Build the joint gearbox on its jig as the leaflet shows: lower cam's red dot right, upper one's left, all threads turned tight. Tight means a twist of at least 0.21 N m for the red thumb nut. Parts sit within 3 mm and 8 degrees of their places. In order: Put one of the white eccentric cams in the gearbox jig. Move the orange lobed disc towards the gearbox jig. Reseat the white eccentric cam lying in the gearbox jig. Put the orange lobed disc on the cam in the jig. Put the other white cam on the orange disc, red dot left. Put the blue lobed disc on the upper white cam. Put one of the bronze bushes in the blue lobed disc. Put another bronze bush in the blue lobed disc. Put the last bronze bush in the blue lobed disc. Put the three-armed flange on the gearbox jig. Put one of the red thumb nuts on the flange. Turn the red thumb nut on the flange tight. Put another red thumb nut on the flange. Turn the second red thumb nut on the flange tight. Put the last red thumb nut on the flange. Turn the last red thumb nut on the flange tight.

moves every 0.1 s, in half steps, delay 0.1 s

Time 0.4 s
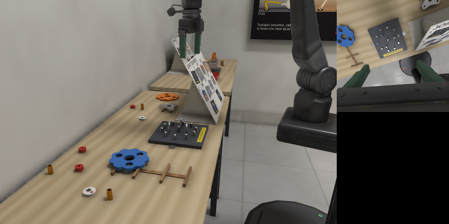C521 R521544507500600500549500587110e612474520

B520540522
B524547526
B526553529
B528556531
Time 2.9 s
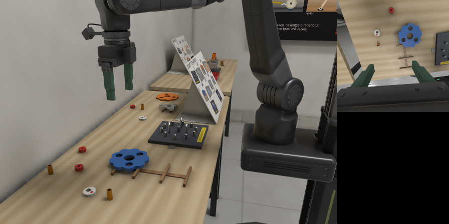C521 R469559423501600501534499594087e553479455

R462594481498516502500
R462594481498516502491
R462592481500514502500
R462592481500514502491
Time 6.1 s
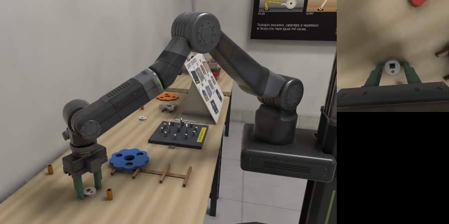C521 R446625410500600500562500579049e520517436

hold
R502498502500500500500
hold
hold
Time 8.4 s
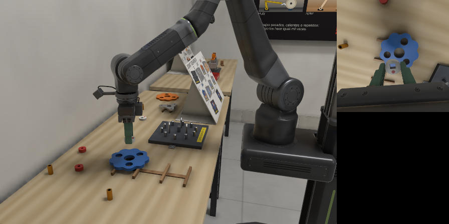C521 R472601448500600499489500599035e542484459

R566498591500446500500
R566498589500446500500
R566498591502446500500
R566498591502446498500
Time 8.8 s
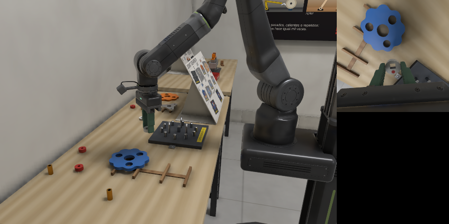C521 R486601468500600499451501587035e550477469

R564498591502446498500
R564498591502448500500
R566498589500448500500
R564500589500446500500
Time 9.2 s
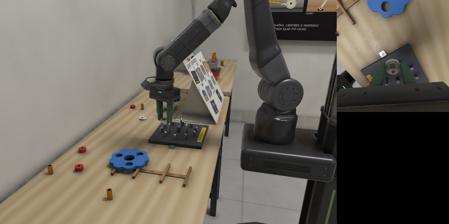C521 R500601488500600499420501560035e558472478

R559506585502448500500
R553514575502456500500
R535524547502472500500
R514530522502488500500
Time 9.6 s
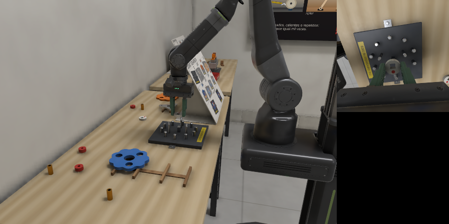C521 R512603505500600499404500529035e563470486

R504522506
hold
R500500498500500500500
hold
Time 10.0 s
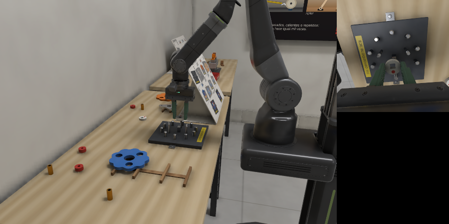C521 R513607507501600500403501526035e560471487

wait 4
R500500500
hold
hold
hold
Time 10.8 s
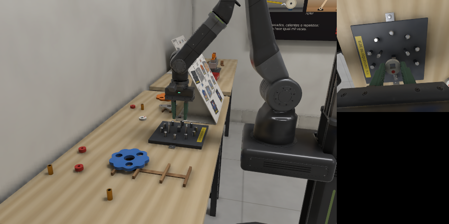C521 R512607506501600500403501526035e559472487

R500510502
R498522504
R500526502500498500500
R502524500
hold
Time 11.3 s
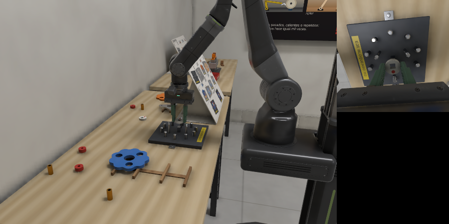C521 R512611507501600500403501525035e555473488

R502504500
hold
hold
hold
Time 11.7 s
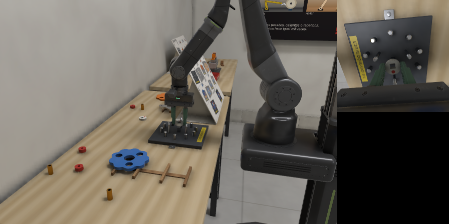C521 R512613507501600500403501525035e554474488

R500500500
R500504500
R500508500500502502500
R502510500
R502510500500500500500
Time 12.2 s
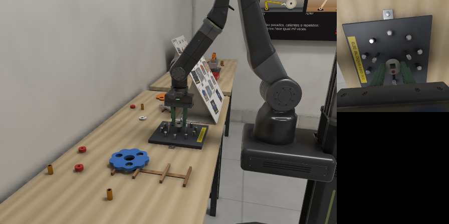C521 R512614507500600500403500526035e553475488

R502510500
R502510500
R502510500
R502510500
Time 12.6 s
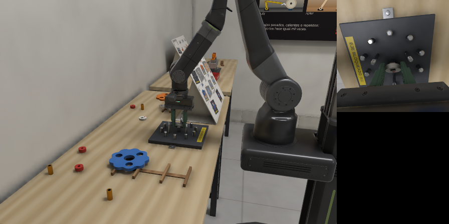C521 R512617507500600500403500526035e550476488

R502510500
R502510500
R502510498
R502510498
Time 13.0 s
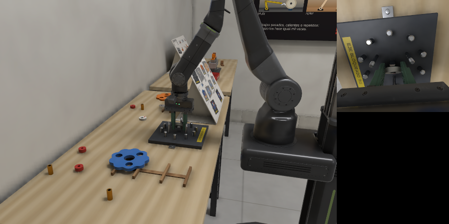C521 R512619507500600500403500526035e548477488

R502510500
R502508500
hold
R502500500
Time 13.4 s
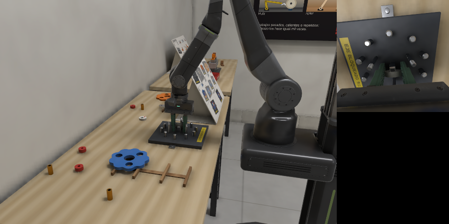C521 R512621507500600500403500526035e546478488

hold
hold
R502498500500500500510
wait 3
R502500500
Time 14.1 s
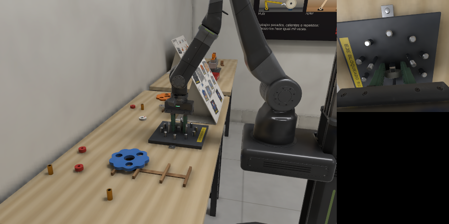C521 R512621507500600500403500526044e546479488

hold
R502486500
R502464500
R502442500
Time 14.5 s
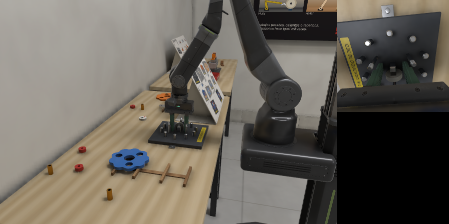C521 R512620507500600500403500526045e547478488

R502426500
R494420506
R478422514
R456430529
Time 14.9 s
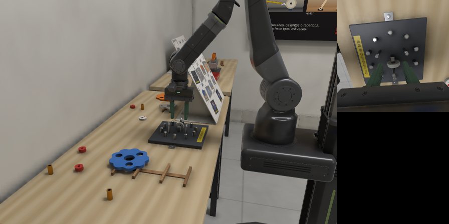C521 R511605507500600500403500526045e561471487

R437444541
R425456553
R423462559
R439470569500498500507
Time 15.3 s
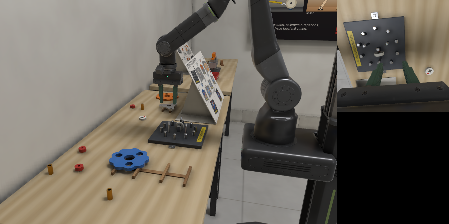C521 R498592516500600500403500526045e561471490

R463484587500494500500
R488496598502492502515
R506506602502490502500
R516510604500488500522
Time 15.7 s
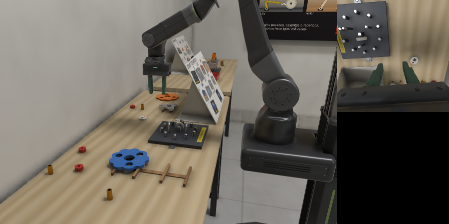C521 R489589534500600500402500522045e554475498

R518514604500488500500
R516512604502490500530
R516510602502490500500
R516512602502488502517
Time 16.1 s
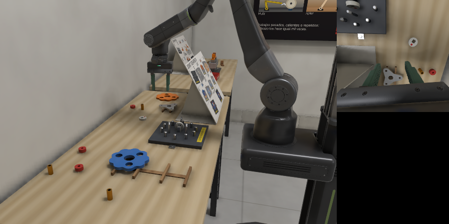C521 R492591557500600499401501513066e550479510

R518514602502488502500
R518512602502490500507
R516510602502490500500
R516512602500490500508
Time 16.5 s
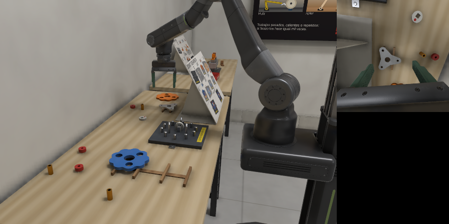C521 R495594580500600500400500505090e547485522

R516512602500490500500
R516514600502488500507
R516516598502488500500
R514530590502492500505
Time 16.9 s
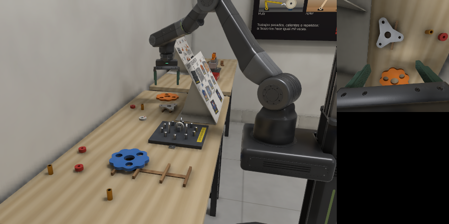C521 R498597603500600499400500496105e545495536

R511550574502494500500
R507568550502494502500
R504576526
R502570508
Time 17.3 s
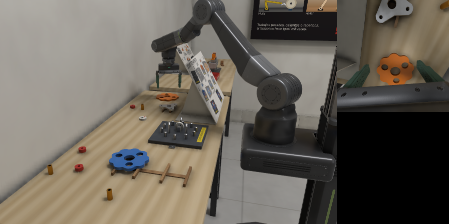C521 R500608620500600500400500490110e542507549

R502552500
R502532498500500500500
hold
hold
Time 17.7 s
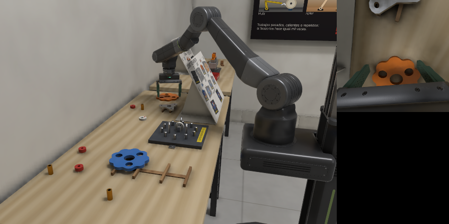C521 R500620621500600500401500490110e540513552

hold
hold
hold
R502498496
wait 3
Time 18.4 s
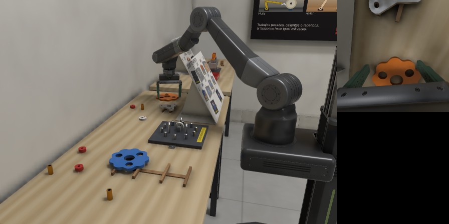C521 R500621621500600500400500490110e540513552

R496506502
R490516504502498500500
R492520504
R498516500
R502508498500500500500
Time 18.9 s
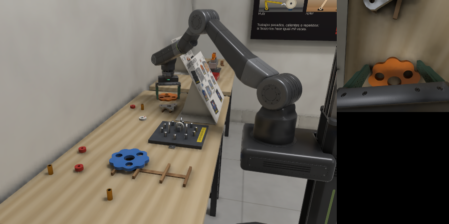C521 R499624622500600500401500489110e538516553

hold
R502498498
R502498498500500500476
hold
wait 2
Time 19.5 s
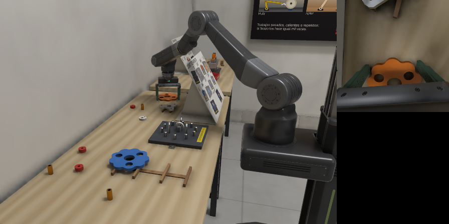C521 R499625622500600500401500489110e538517554

hold
hold
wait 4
R502474498
R502448496
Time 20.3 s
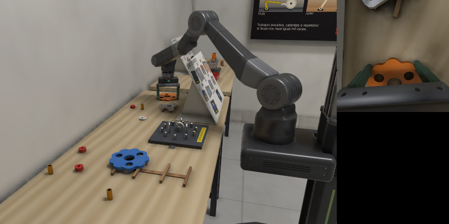C521 R499625622500600500401500489099e538517554

R500426494
R498418488
R493420468
R487432444
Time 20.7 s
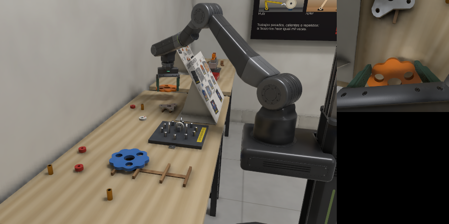C521 R499609620500600500401500489099e541510550

R481454420
R478476404
R476490396
R474496394
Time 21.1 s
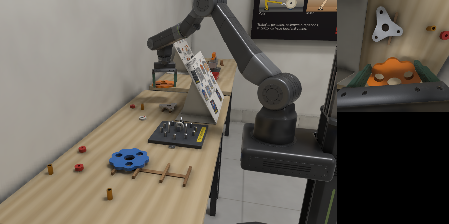C521 R494601602500600500401500489099e542498538

R474498394
R476498394
R476496394
R476496394
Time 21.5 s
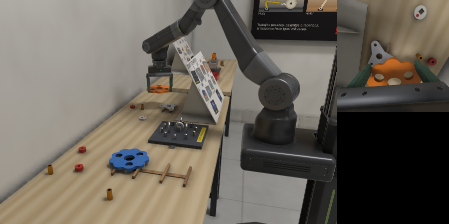C521 R489601579500600500401500489099e541491525

R476498394
R476498394
R476496394
R482498394500502500500
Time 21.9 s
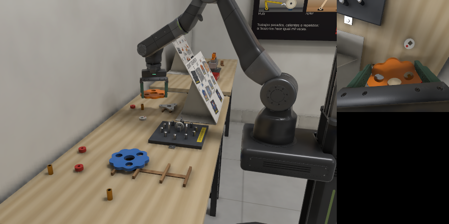C521 R483601556500600500401500489099e541486513

R498498394500506500500
R514498396500510502500
R532496399498514502500
R548496403498518500500
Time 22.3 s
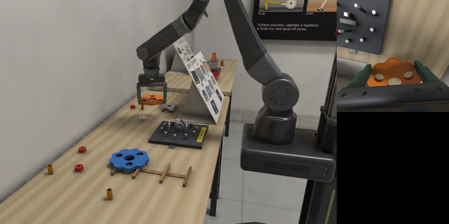C521 R484601533500600501400500495099e543481501

R556498409500520500500
R561498413500520500500
R563498413500520500500
R563500413500522500500
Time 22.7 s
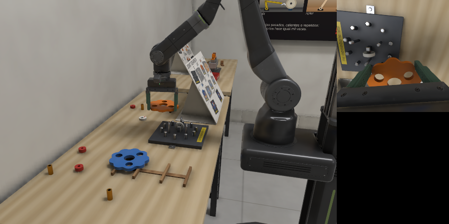C521 R496601513499600501401499510099e553475491

R561506419498520498500
R553514429498516498500
R533524455500510500500
R516530482500506500500
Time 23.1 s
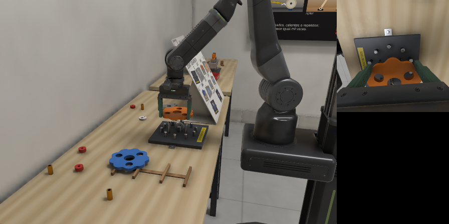C521 R508604497500600501403500524099e562471483

R504520496
hold
hold
hold
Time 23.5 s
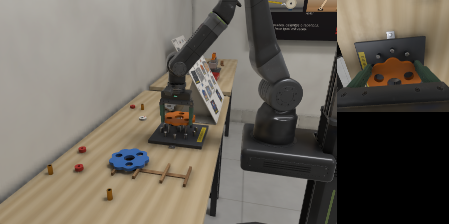C521 R509607495500600500403500526099e559472482

hold
hold
R502500502
R502500504
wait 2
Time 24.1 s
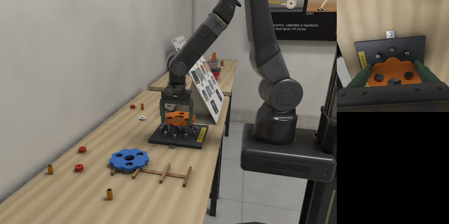C521 R509607496500600500403500526099e559472482

hold
R500512500
R500526500
R502534500
R502536500
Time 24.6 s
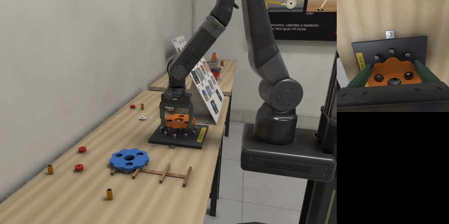C521 R509611496500600500403500526099e556473482

R502532500
R502524500
R502514500
hold
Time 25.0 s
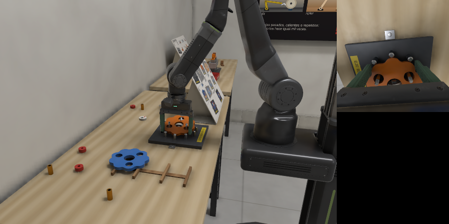C521 R509618496500600501403500526100e549477481

hold
R502492498
R502484498
R502480500
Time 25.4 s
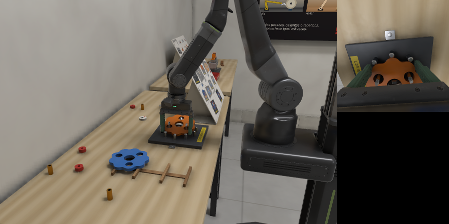C521 R509617496500600500403500526099e549477481

R502482502
R500488502
R500494500
hold
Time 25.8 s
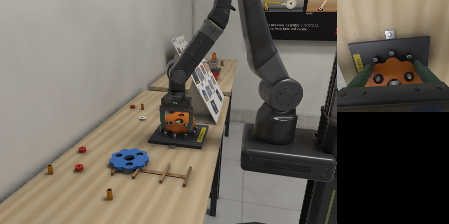C521 R509614496500600500403500526099e552475482

hold
R502480500
R502458500
R498446500
R488448502
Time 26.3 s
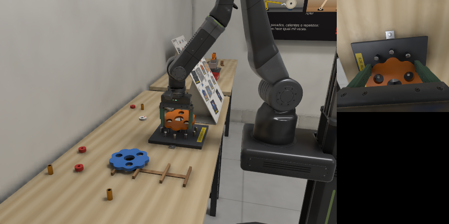C521 R509610496500600500403500526099e557473482

R458466505494498500500
R428484507490498502500
R412496510490500502500
R410498510490502504500
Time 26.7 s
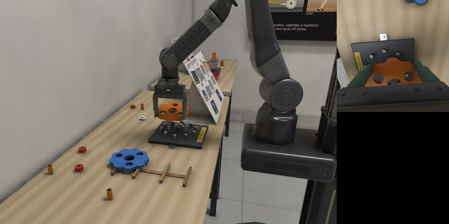C521 R500602496499600496403500525099e558472484

R410498510488500504500
R410496510488500504500
R410498508488500504500
R412500508488500504500
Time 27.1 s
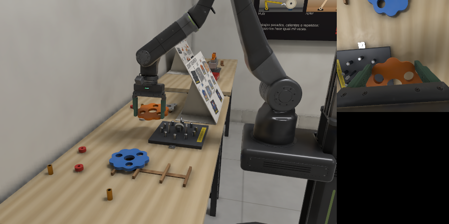C521 R479602498497599487403501525099e545479487

R422512507490500504500
R436526507492500504500
R460544505
R484556502498502502500
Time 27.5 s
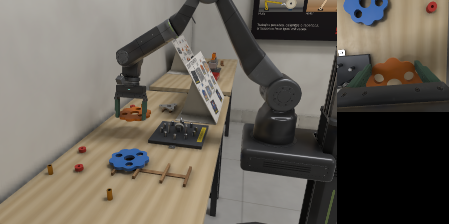C521 R462605500495598479403501525099e533488490

R498560500
R504558500
R504548500
R502536500
